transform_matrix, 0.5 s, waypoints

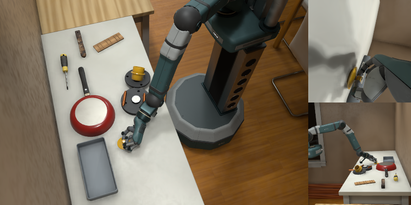R 693 337 22, 81 -17 -56, 23 97 3, 5, tips 18 31 107, 20 57 110, 7 45 63. Base. Camera 793 875 1293, -21 -46 -87, -92 39 2
matrix: -0.544 0.227 0.808 0.693 0.156 0.973 -0.169 0.337 -0.825 0.034 -0.565 0.022; gripper: 0.005; thumb: 0.018 0.031 0.107; index: 0.020 0.057 0.110; middle: 0.007 0.045 0.063
base: 0.000 0.000 0.000

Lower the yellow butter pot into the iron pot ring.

matrix: -0.544 0.227 0.808 0.692 0.156 0.973 -0.169 0.337 -0.825 0.034 -0.565 0.022; gripper: 0.010; thumb: 0.018 0.027 0.108; index: 0.020 0.062 0.109
